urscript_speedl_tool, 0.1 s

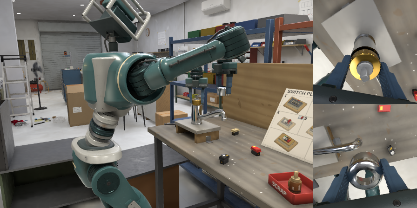R 290 152 1060, 0 100 -1, 41 -1 -91, 54. L 208 235 1282, 0 100 0, 95 0 -31, 49. Base. Camera 1232, 0 19 98, 100 3 0

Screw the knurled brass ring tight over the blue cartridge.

speedl(in_tool([0.000, 0.000, 0.000, 0.00, 0.00, 0.00]), a=5) # right
rq_move(153) # right
speedl(in_tool([0.006, -0.007, 0.000, 0.00, 0.00, 1.22]), a=5) # left
rq_move(164) # left
set_base([0.000, 0.000, 0.00])
